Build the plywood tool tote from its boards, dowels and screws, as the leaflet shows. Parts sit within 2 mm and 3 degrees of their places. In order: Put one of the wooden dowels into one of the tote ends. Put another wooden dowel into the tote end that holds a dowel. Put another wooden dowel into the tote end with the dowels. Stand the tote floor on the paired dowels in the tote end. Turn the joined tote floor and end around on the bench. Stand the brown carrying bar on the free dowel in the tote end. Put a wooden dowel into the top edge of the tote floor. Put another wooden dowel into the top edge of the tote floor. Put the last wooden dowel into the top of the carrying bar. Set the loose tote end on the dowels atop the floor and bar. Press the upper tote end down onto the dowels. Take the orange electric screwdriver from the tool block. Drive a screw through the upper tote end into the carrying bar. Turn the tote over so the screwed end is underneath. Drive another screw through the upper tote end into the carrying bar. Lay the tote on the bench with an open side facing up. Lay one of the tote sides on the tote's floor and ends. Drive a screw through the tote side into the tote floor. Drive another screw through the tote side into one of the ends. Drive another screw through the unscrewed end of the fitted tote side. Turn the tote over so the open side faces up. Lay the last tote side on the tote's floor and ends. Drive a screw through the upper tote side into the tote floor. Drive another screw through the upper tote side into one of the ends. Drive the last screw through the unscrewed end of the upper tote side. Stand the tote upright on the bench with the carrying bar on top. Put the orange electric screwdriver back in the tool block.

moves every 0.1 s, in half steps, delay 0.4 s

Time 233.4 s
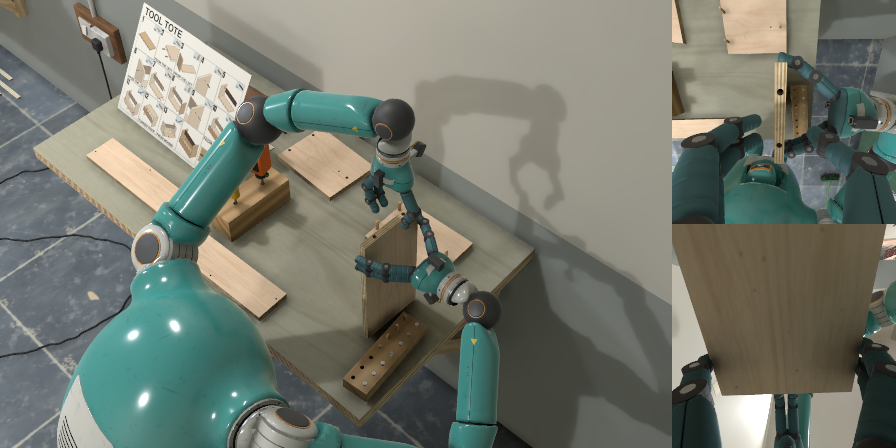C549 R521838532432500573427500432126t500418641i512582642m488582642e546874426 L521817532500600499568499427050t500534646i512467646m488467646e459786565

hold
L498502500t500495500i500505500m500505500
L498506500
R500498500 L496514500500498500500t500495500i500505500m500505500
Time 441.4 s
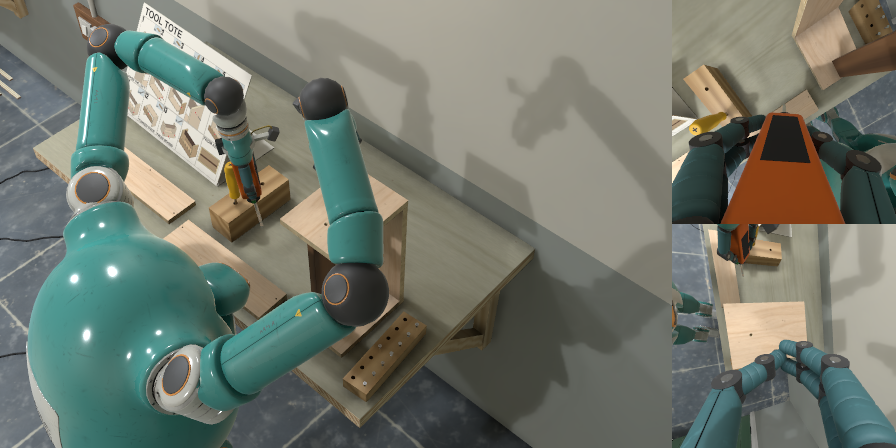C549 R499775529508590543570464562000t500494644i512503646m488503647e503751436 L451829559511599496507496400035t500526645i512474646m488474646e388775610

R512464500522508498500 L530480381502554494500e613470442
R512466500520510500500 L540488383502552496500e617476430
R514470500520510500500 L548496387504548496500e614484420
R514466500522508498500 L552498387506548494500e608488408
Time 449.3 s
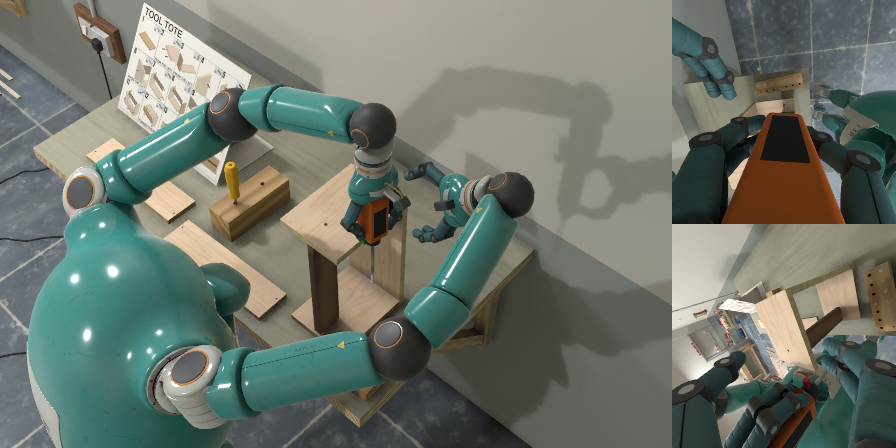C549 R532798515440560553511572431084t500449646i512550647m488550647e520779429 L511789506500600500419500441035t500526645i512474646m488474646e451759541

R450614491479518556500 L449444551e447452541
R444618493477518556500 L443466551e445456559
R444620493477518556500 L443482547e447466567
R444616493479516554500 L451496535e451478563
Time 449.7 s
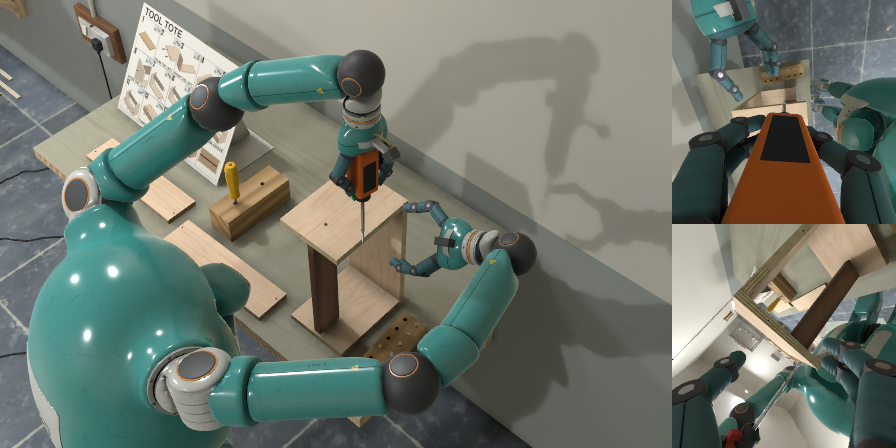C549 R525819513427537557471558424084t500449646i512550647m488550647e522793422 L505772516500600501419501441035t500526645i512474646m488474646e443749540

R442614493479516554500 L463510525
R446596499483514546500e494566492 L480522514
R450570509487512534500 L492524506500498500500
R456544519490506520500 L498524502
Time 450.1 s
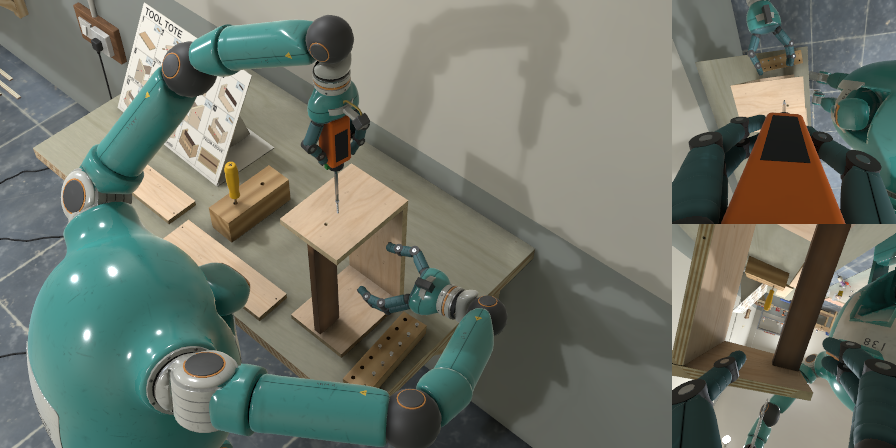C549 R513844512423515563442527423084t500449646i512550647m488550647e523809415 L494768526500600501419501441035t500526645i512474646m488474646e432741553

R462526521494502512500 L500524502
R476506518 L500514500
R484502512 L500506500
L500502498
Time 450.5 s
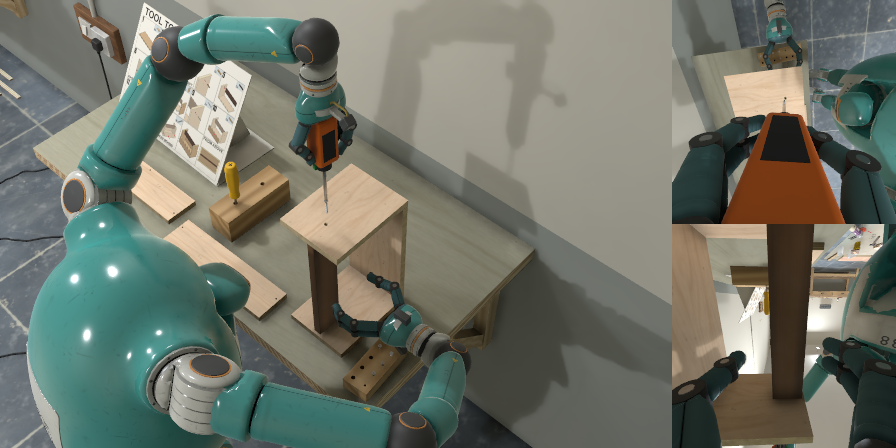C549 R502860514427501568432501427084t500449646i512550647m488550647e522821415 L491773528500600501420501440035t500526645i512474646m488474646e429741560

R498500502
hold
hold
hold
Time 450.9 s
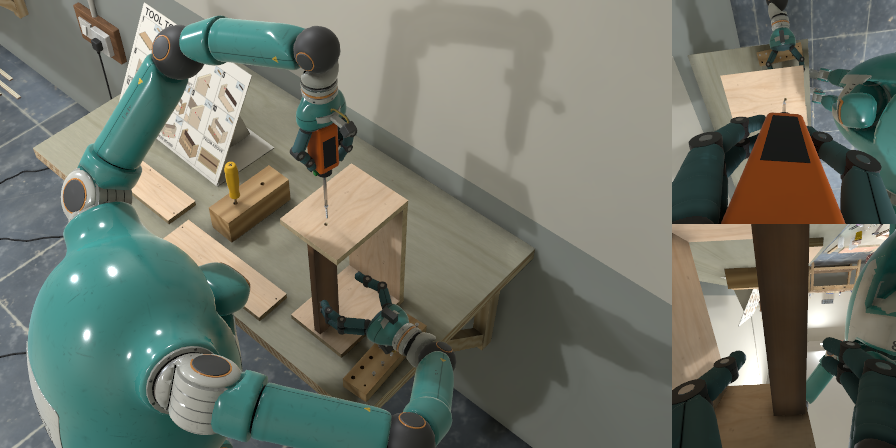C549 R498861517427500568432500427084t500449646i512550647m488550647e522822416 L491775528500600501420501440035t500526645i512474646m488474646e429742561

R498500500500502500500
R494500502
R488502506500502500500
R482502512500502500500
R476502518500502500500
R472502523
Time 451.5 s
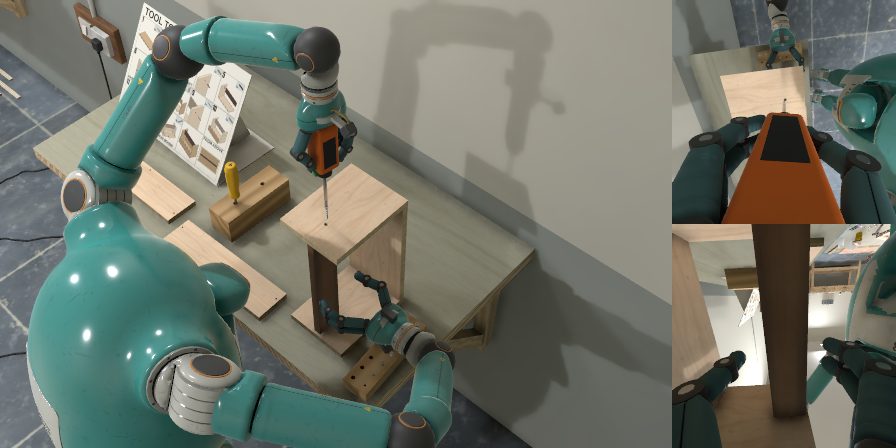C549 R498861517428500569431500428084t500449646i512550647m488550647e521822416 L491775528500600501420500440035t500526645i512474646m488474646e429742561

R472500521500502500500
R478500518
R486500514
R492500508
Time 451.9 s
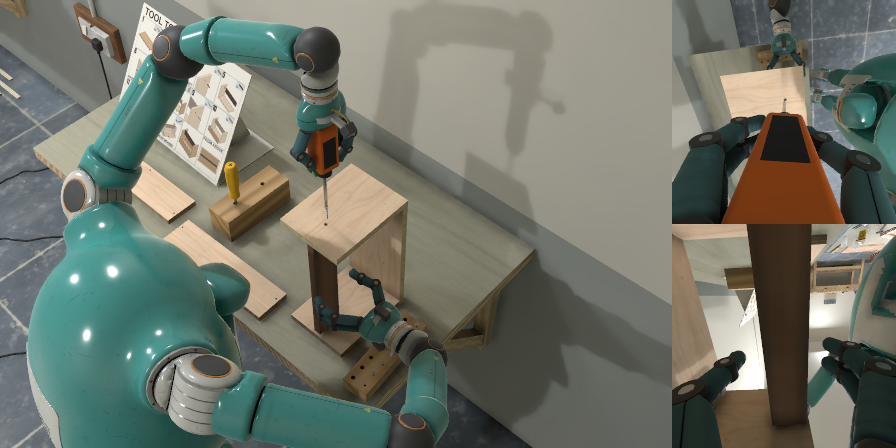C549 R494862520428500570430500428084t500449646i512550647m488550647e521824417 L491775528500600501420500440035t500526645i512474646m488474646e429742561

hold
hold
R500500500
hold
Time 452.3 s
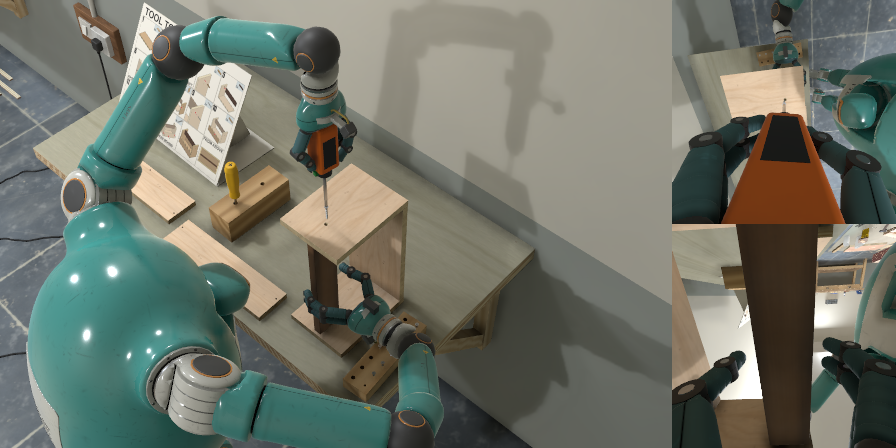C549 R490862524429500570430500429084t500449646i512550647m488550647e522825419 L491775528500600501420500440035t500526645i512474646m488474646e429742561

Rt500506500i500496500m500496500
Ri500495500m500495500
Ri500495500m500495500
Ri500495500m500495500
Ri500495500m500495500
Rt500501500i500495500m500495500
Rt500502500i500495500m500495500
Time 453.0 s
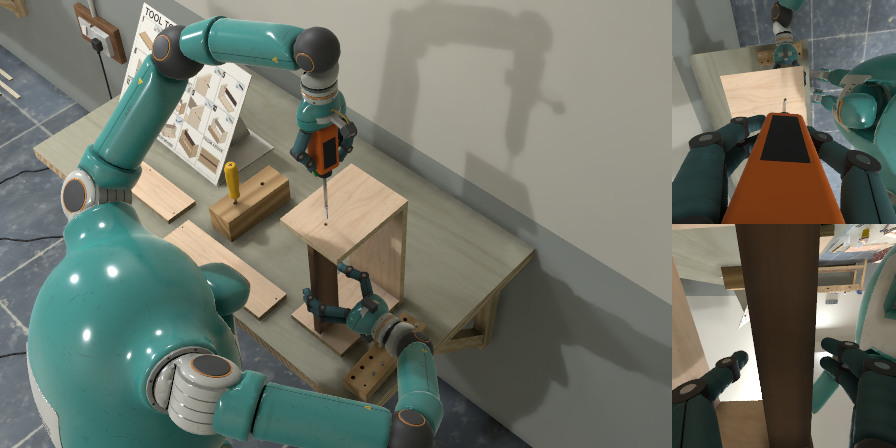C549 R490862524429500570430500429076t500453646i512547647m488547647e522825419 L491775528500600501420500440035t500526645i512474646m488474646e429742561

Rt500504500i500495500m500495500
Rt500504500i500495500m500495500
Rt500505500i500495500m500495500
Rt500505500i500500499m500500499
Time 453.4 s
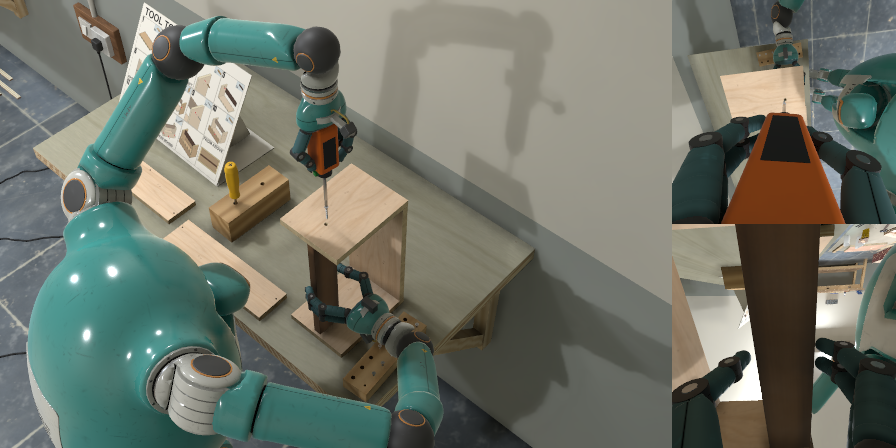C549 R490862524429500570430500429069t500455646i512541647m488541647e522825419 L491775528500600501420500440035t500526645i512474646m488474646e429742561

Rt500505500i500501500m500501500
Rt500505500
Rt500505499
Rt500506499i500495500m500495500
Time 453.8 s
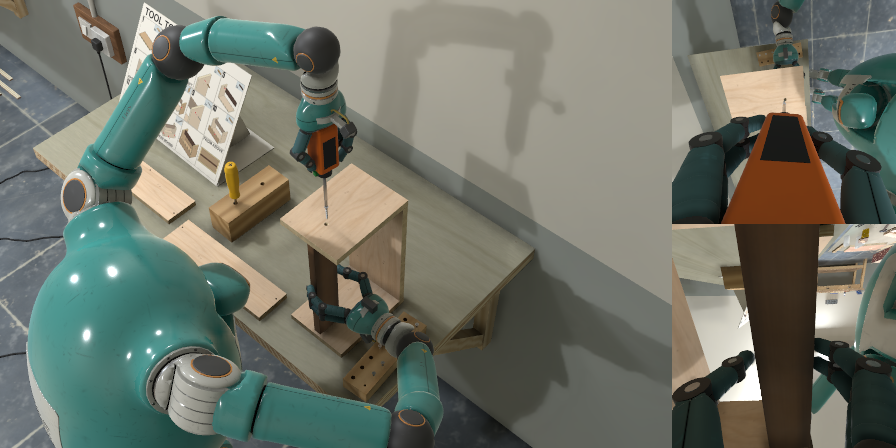C549 R489862524429500570430500429061t500460646i512537647m488537647e522825419 L491775528500600501420500440035t500526645i512474646m488474646e429742561

Rt500520495i500482497m500482497
Rt500533488i500471493m500471493
Rt500538485i500469491m500469491
Rt500539484i500468491m500468491
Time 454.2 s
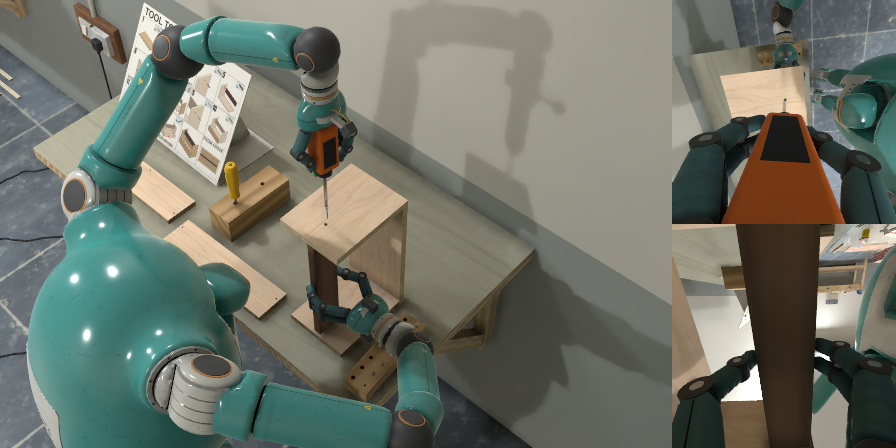C549 R490862524429500570430500429056t500465645i512538647m488538647e522825419 L491775528500600501420500440035t500526645i512474646m488474646e429742561

L500498500
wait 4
R500500498
hold
R498502498500500500500
hold
hold
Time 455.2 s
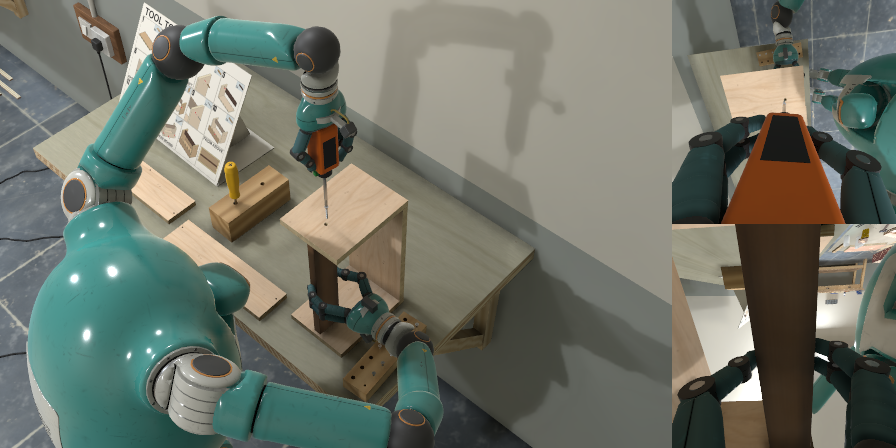C549 R489861524429499570430500429053t500466645i512536646m488537646e522825419 L491775528500600501420501440035t500526645i512474646m488474646e429742561

L498502498
L498512496
L498514496
L500510498
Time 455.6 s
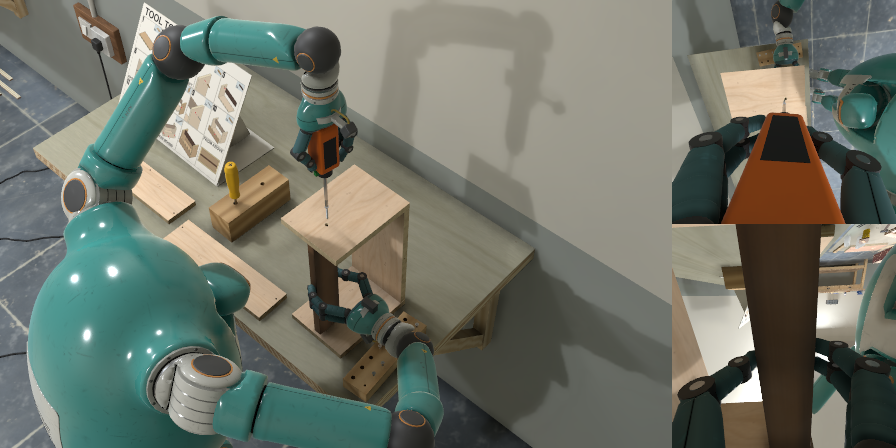C549 R490862524429500571429500429053t500466645i512536646m488536646e521825419 L491775528500600501420500440035t500526645i512474646m488474646e429742561

L500504498
L500504500
L498504500
L498504500
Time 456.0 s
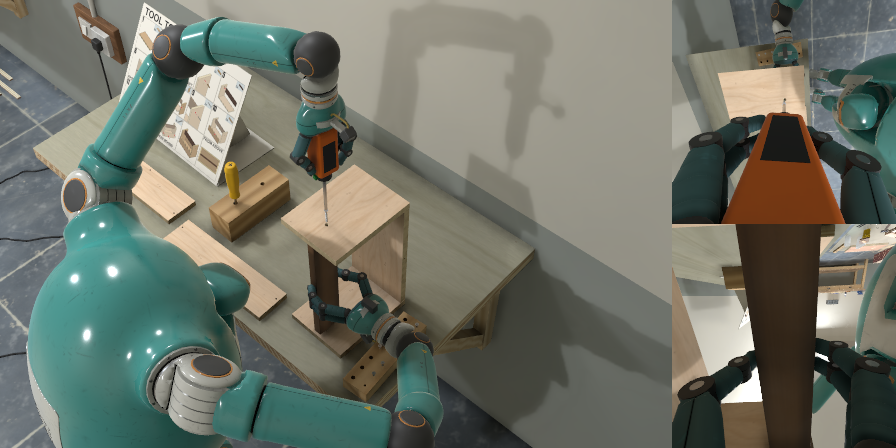C549 R490862524429500571429500429053t500466645i512536646m488536646e521825419 L491778528500600501420500440035t500526645i512474646m488474646e429742562

L500502500
L500504500
L500504500
L498504500
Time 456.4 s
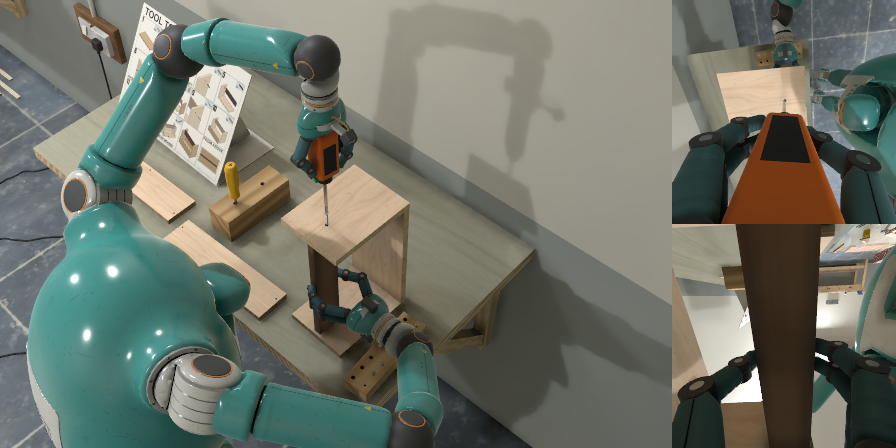C549 R490862524429500571429500429053t500466645i512536646m488536646e521825419 L491779528500600501420500440035t500526645i512474646m488474646e429743563

L498504500
L500504500
L500502500
L500502498
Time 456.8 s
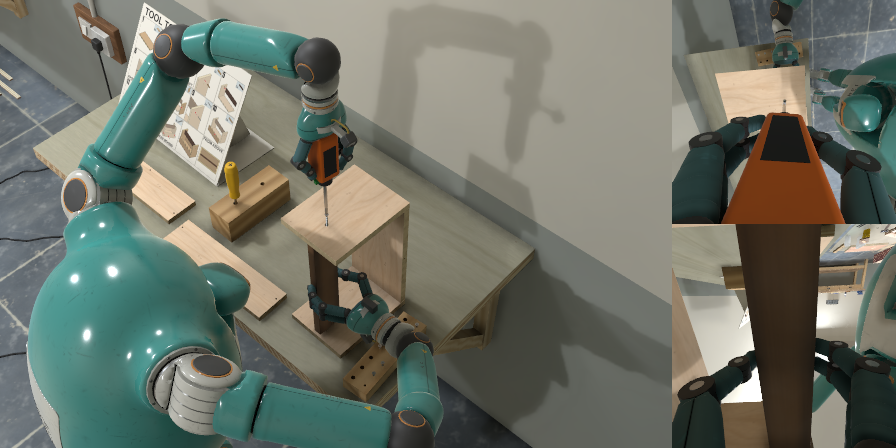C549 R490862524429500571429500429053t500466645i512536646m488536646e521825419 L491780528500600501420500440035t500526645i512474646m488474646e429743564

L498504498
L498504500
L498504500
L500504500
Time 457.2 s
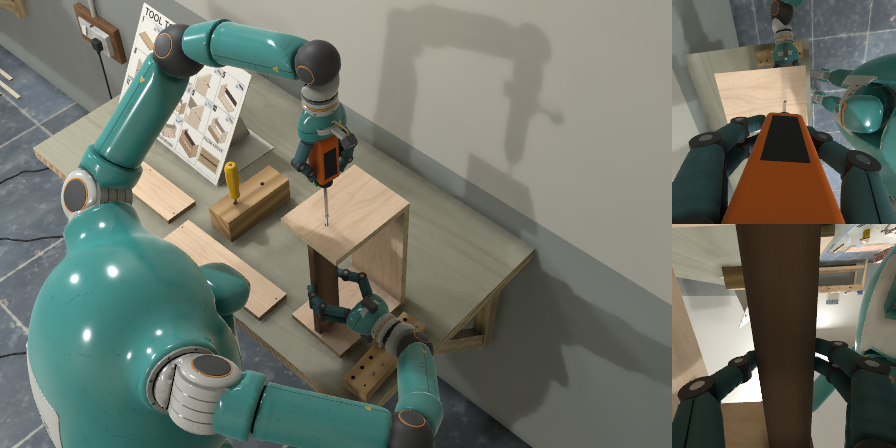C549 R490862524429500571429500429053t500466645i512536646m488536646e521825419 L491782528500600501420500440035t500526645i512474646m488474646e429743564

L500504500
L500502500
L500504498
hold
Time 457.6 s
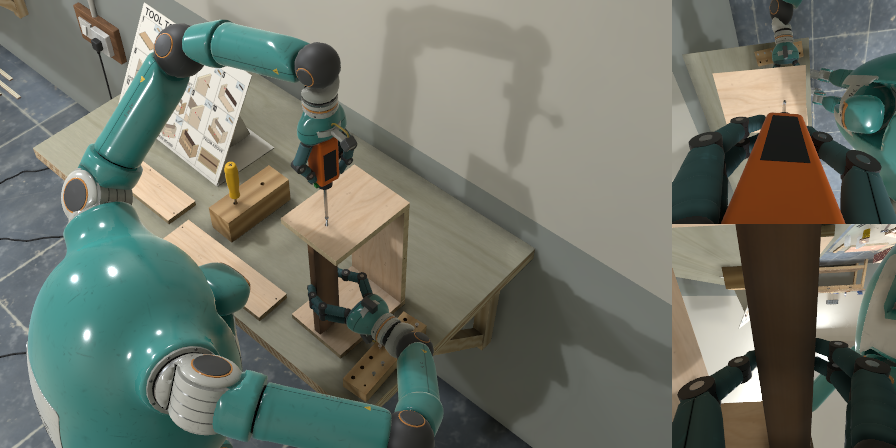C549 R490862524429500571429500429053t500466645i512536646m488536646e521825419 L491783528500600501420500440035t500526645i512474646m488474646e429744565

Lt500465484i500530487
hold
hold
hold
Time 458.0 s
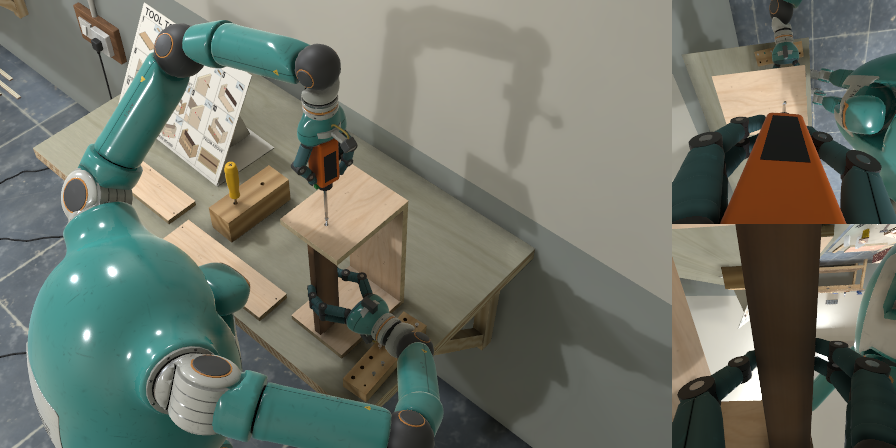C549 R490862524429500570430500429053t500466645i512536646m488536646e521825419 L491783528500600501420500440035t500526645i512474646m488474646e429744565

L500506500
L500516500
L500528502
L500538502
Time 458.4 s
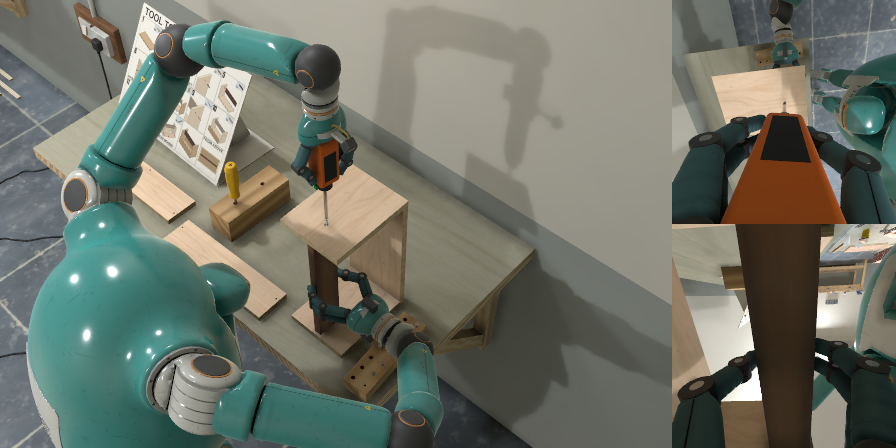C549 R490862524429500570430500429053t500466645i512536646m488536646e521825419 L491783528500600501420500440035t500526645i512474646m488474646e429744565

L502540502t500463482i500528490m500529490
hold
L504536502
hold
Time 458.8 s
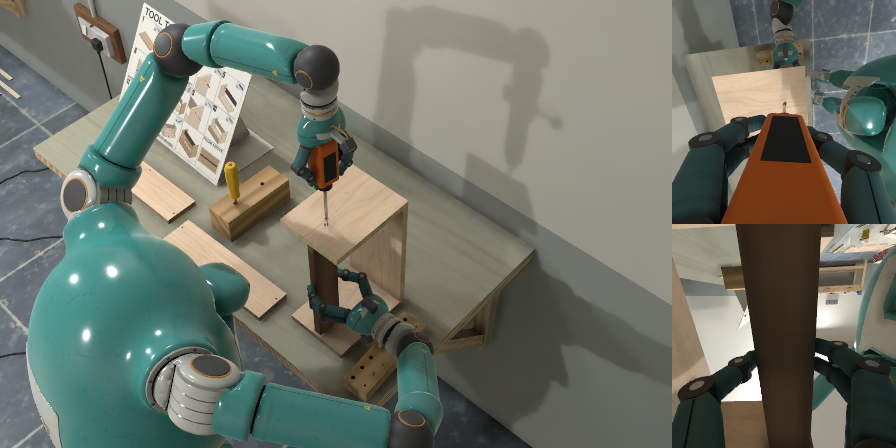C549 R490862524429500571429500429053t500466645i512536646m488536646e521825419 L491784528501600501420501440035t500526645i512475645m488474645e428744566

L502534502
L502532502502502502500
hold
Rt500538485m500468490
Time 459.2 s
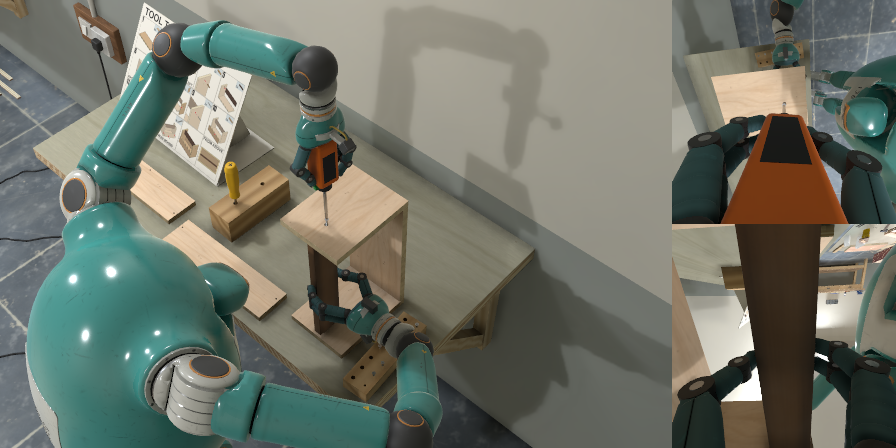C549 R490862524429500571429500429053t500466645i512536646m488536646e521825419 L491784527501600500420501440035t500526645i512474645m488474645e429744566

hold
L502532504
hold
hold
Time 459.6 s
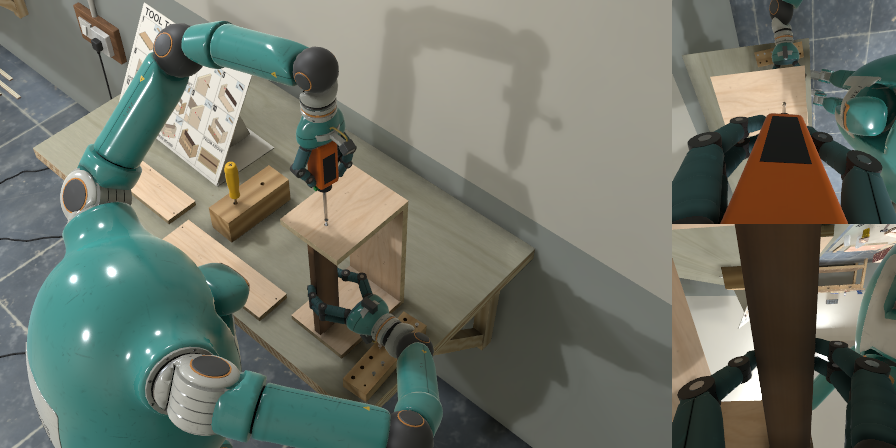C549 R490862524429500571429500429053t500466645i512536646m488536646e522825419 L491784527501600501420501440035t500526645i512474645m488474645e429744566

L504532504
L504534504
hold
hold
